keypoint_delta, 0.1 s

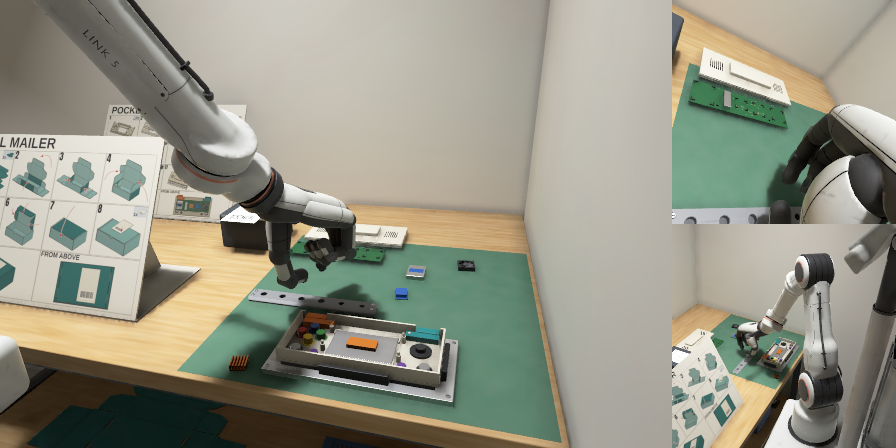R -48 352 672, 7 99 9, 72 -11 68, 9, tips 24 45 155, 25 89 157, 9 62 105, -14 57 94, -30 55 84. Base. Camera 1199, -1 36 93, 100 4 0

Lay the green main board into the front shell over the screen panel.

R498500513507499503502500494t500499500i500499500m500500500r500500500l500501499 B500500500
